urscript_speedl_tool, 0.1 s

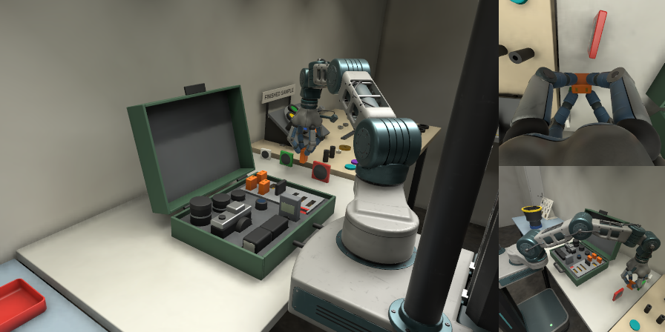R 224 466 1321, 0 100 1, -97 0 -26, 29, tips 0 -24 157, 24 0 157, 0 24 156, -24 0 156. Base. Camera 563, 1 38 93, 100 -4 0

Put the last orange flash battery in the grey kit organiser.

speedl(in_tool([0.164, 0.149, -0.062, -0.02, 0.02, 0.06]), a=5)
rq_move(232)
set_thumb([0.000, 0.000, 0.000])
set_index([0.000, 0.000, 0.000])
set_middle([0.000, 0.000, 0.000])
set_ring([0.000, 0.000, 0.000])
set_base([0.000, 0.000, 0.00])
